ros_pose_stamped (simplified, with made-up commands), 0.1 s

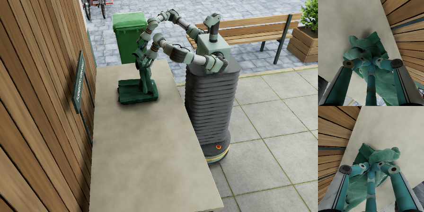R 565 -291 1160, 50 0 -87, -87 -1 -50, 2, tips 0 -11 145, 7 4 143, -6 4 143. L 563 23 1160, 50 0 -87, 87 1 50, 0, tips 0 10 144, 5 -4 142, -5 -2 142. Base. Camera 678 1605 2117, -10 -75 -65, -99 16 -4
right_pose: {position: {x: 0.5647, y: -0.2905, z: 1.1601}, orientation: {x: -0.685, y: 0.681, z: -0.184, w: 0.182}}
right_gripper: {position: 0.0022}
right_thumb: {thumb_x: 0.0000, thumb_y: -0.0113, thumb_z: 0.1446}
right_index: {index_x: 0.0072, index_y: 0.0045, index_z: 0.1427}
right_middle: {middle_x: -0.0063, middle_y: 0.0040, middle_z: 0.1427}
left_pose: {position: {x: 0.5628, y: 0.0234, z: 1.1601}, orientation: {x: 0.680, y: 0.686, z: 0.182, w: 0.184}}
left_gripper: {position: 0.0000}
left_thumb: {thumb_x: 0.0000, thumb_y: 0.0103, thumb_z: 0.1435}
left_index: {index_x: 0.0053, index_y: -0.0039, index_z: 0.1424}
left_middle: {middle_x: -0.0046, middle_y: -0.0015, middle_z: 0.1417}
base: {forward: 0.0000, left: 0.0000, turn_left: 0.000}

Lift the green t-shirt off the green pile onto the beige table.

right_pose: {position: {x: 0.5724, y: -0.2901, z: 1.1715}, orientation: {x: -0.684, y: 0.679, z: -0.189, w: 0.188}}
right_gripper: {position: 0.0182}
right_thumb: {thumb_x: 0.0000, thumb_y: 0.0104, thumb_z: 0.1305}
right_index: {index_x: -0.0169, index_y: -0.0104, index_z: 0.1227}
right_middle: {middle_x: 0.0179, middle_y: -0.0097, middle_z: 0.1221}
left_pose: {position: {x: 0.5705, y: 0.0239, z: 1.1709}, orientation: {x: 0.682, y: 0.680, z: 0.190, w: 0.188}}
left_gripper: {position: 0.0181}
left_thumb: {thumb_x: 0.0000, thumb_y: -0.0093, thumb_z: 0.1310}
left_index: {index_x: -0.0176, index_y: 0.0102, index_z: 0.1230}
left_middle: {middle_x: 0.0185, middle_y: 0.0102, middle_z: 0.1227}
base: {forward: 0.0001, left: 0.0000, turn_left: 0.000}
